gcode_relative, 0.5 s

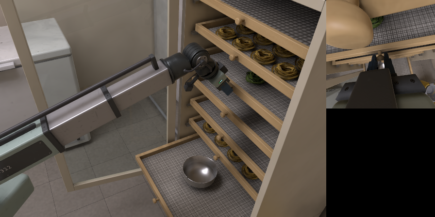R 721 650 512, 45 46 -77, 71 -71 0, 22. Camera 779 -225 1111, -25 73 -63, 95 32 0

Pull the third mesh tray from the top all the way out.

G91 G1 X-46.6 Y-46.1 Z0.0 A0.0 B0.0 C0.0 S0.9
